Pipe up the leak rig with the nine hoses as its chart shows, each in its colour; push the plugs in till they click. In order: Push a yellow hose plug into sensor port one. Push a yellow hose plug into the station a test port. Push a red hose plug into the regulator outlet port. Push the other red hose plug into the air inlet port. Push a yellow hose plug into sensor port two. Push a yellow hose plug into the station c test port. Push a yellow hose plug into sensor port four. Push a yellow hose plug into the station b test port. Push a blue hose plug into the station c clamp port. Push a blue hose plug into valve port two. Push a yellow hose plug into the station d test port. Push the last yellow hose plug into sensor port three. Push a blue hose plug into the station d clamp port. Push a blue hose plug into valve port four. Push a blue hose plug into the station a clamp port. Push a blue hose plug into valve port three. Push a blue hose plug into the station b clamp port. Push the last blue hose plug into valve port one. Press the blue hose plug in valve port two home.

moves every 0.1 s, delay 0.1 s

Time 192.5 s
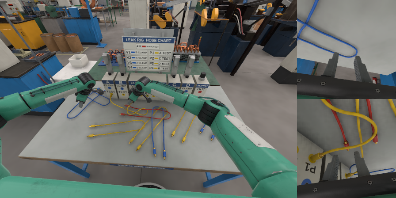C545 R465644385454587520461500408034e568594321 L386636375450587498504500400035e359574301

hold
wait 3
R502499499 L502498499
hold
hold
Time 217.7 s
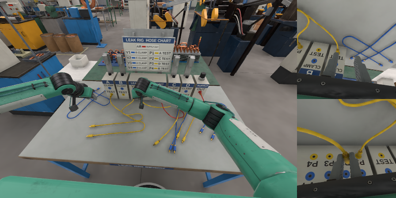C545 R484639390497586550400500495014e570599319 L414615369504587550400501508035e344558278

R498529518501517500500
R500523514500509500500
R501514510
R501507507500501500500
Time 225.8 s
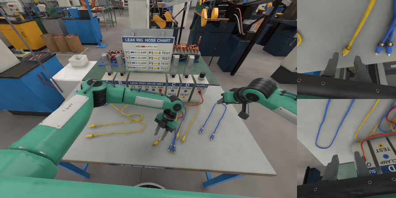C545 R603614355504586550400500508035e655575252 L513648322467586462576500435035e441577337

hold
R498498500 L498499499
R497498500 L497500499
R497499499 L497500499
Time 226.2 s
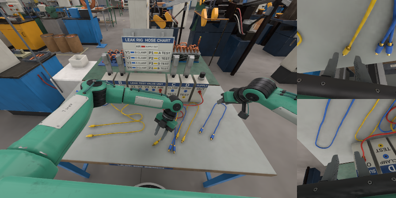C545 R602614355504586550400500508035e655575252 L512648322467586462576500435035e440577337

hold
hold
hold
L497503497501501499500
L496508495502502498500
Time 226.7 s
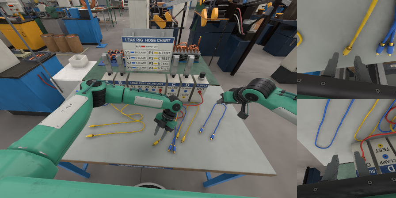C545 R602614355504586550400500508035e655575252 L512649322468587463576500435035e440577337

L494514492502502498500
L494517491502501498500
L494516492e498505499
L495513493e499504499
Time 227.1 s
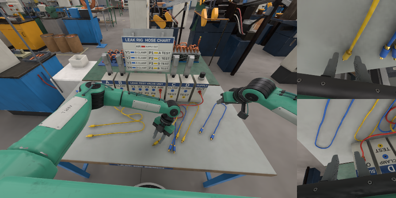C545 R602614355504586550400500508035e655575252 L510655319469588465575500434035e438580336

L496508495
L497505497
hold
hold
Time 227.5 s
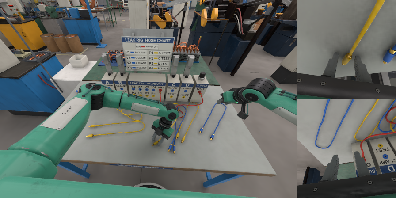C545 R602614355504586550400500508035e655575252 L509658318469588465575500434035e437581336

L499499499500500500465
hold
hold
hold
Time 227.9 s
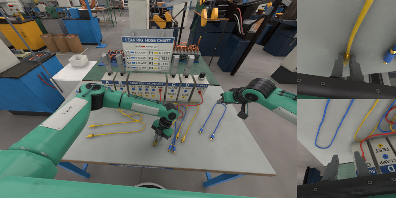C545 R602614355504586550400500508035e655575252 L509658318469588465575500434014e437581336

L499498499
L499494499
L499488499
L499481499
L499476500
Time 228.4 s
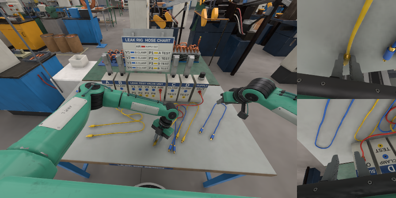C545 R602614355504586550400500508035e655575252 L509654318469588465575500434014e436579337

L499478499
L499483499
L499491499
hold
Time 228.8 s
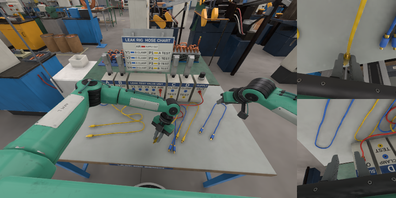C545 R602614355504586550400500508035e655575252 L509647318469588465575500434014e435576337

hold
L501498501500495500500
L503497504500490500500
L506496509500481500500e494499500
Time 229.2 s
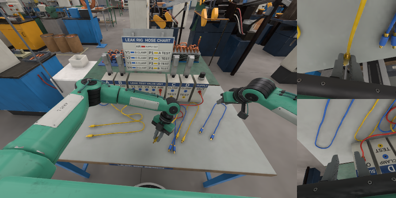C545 R602614355504586550400500508035e655575252 L509646318470588463578500437014e435576337

L509494514500474500500
L512492519500466500500
L514492521500461500500
L515492522501459500500e485501499
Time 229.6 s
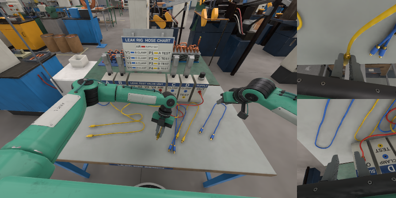C545 R602614355504586550400500508035e655575252 L514644325487588454596500473014e430577337

L515491523501459500500e484499499
R499498499 L516491524500459500500e483499498
L515492525500459500500e484500498
L515491526500459499500e484498498
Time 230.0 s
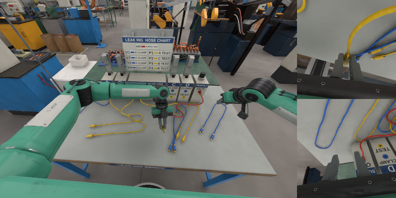C545 R602614355504586550400500508035e655575252 L521641335514588455595501532014e423576336

L515491526500458499500e487496499
L514491527500458500500
L513492527500459500500
L513491527501459500500
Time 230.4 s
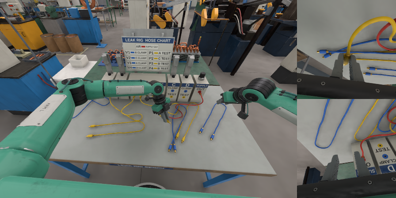C545 R602614355504586550400500508035e655575252 L527637346537588471560501580014e418574336

L512491528501459500500e499486502
L511491529500458500500e503483503
L511492528500458500500e510483504
L510492528500458500500e513483504
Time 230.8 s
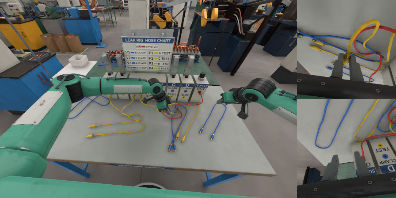C545 R602614355504586550400500508035e655575252 L533634358547588497505500600014e419567337

L509491528500459500500
L508491528500459500500
L507493529500458500500
L507497528501458500500
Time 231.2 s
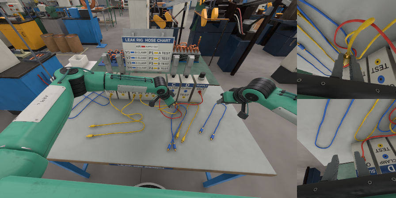C545 R602614355504586550400500508035e655575252 L537631371541588524449500586014e427562339

L507501527501458500500e538499502
L506510526501459500500e541505500
L505518525500460500500e545513498
L504525522500466500500
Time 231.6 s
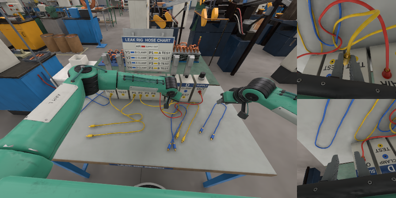C545 R602614355504586550400500508035e655575252 L540633382520588543409500542014e442564339

L503527520500473500500
L501524517501483500500
L500520513501490500500
L499513509
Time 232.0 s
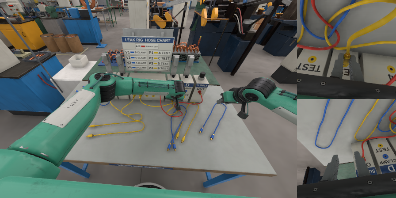C545 R602614355504586550400500508035e655575252 L541643391505588548400500510014e453571336

L500506506500499500500
L500502504
L499500502
hold
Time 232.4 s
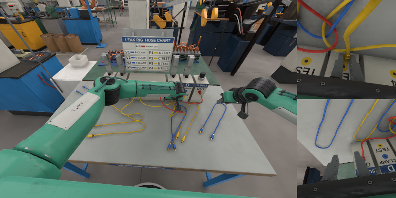C545 R602614355504586550400500508035e655575252 L542646393503588548400500507014e455573336

L499499500
hold
L499499499
hold
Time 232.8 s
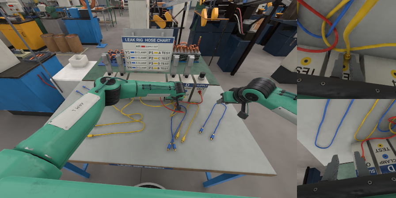C545 R602614355504586550400500508035e655575252 L542646394504588548400500508014e456573335

hold
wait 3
L500499502
L500498505500499500500
L500498506
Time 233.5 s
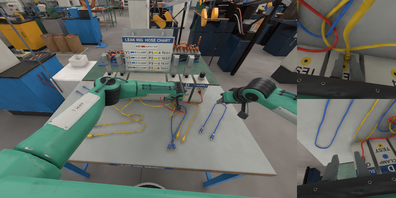C545 R602614355504586550400500508035e655575252 L542646395503588548400500507014e456573335

L500499506
L500499508
L500499510e509500497
L499499512e509500497
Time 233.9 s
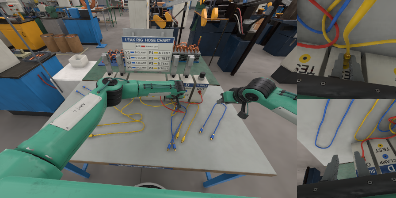C545 R602614355504586550400500508035e655575252 L542646398503588547400500506014e459573335

L499499512e508501497
L499499511
L499499507
L499499502
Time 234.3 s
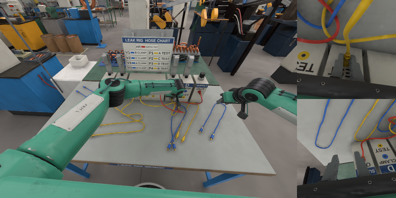C545 R602614355504586550400500508035e655575253 L543647401503589546400500507014e461574335

L498499497
hold
hold
L498498497
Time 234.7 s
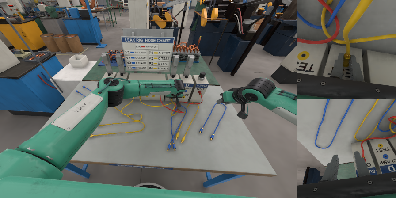C545 R602614355504587550400500508035e655575252 L542647399503588548400500507014e459573334

hold
hold
L499498498
L499499499500500500517
hold
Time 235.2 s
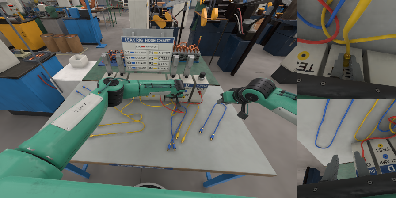C545 R602614354504586550400500508035e655575252 L542647400503588548400500507014e459574334

hold
hold
L499498499
L499492496
L497485492500499500503
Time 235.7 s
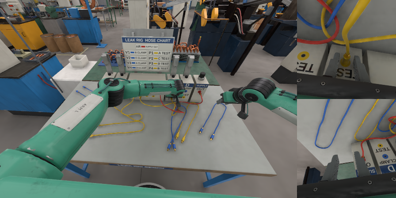C545 R602614355504586550400500508035e655575252 L542646400503588547400500507031e459573335

L491476487500497500500
L483470483500495500500e482480507
L472466481500490500500
L461469479500485500500
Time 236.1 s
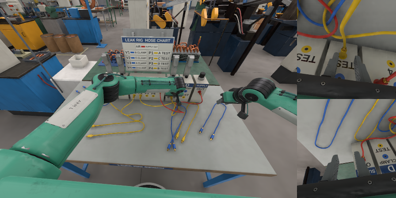C545 R602614355504586550400500508035e655575252 L536634393500588548400500499034e450565337

L450477479500481500500
L443486479500478500500e462489503
L439494479500476501500e461492500
Re499499502 L437500478500475501500e461498499
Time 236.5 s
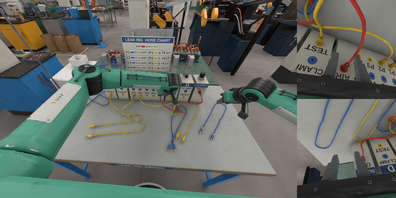C545 R602614355504586550400500508035e655574252 L518628386488587547403501474034e433559339

L437504477500475501500e461503497
L436508476499475501500e459507495
L436506477499475500500e459505493
L437509476500475501500e459507491
